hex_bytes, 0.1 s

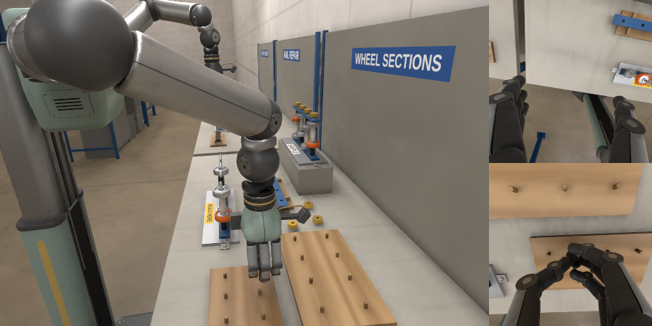R 16 421 514, 1 100 -1, 11 -1 -99, 10, tips 0 -8 142, 23 6 143, 0 20 148, -23 5 143. L -126 186 1242, 0 100 0, 18 0 -98, 126, tips 0 76 145, 23 -74 147, 0 -74 147, -23 -74 147. Base. Camera 488, -2 35 94, 100 5 0

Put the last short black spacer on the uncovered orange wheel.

7E272C755800800800FFF8007F38028008137FD800800800800800800800800800800800800000800800800800800800800800800800800800800800800
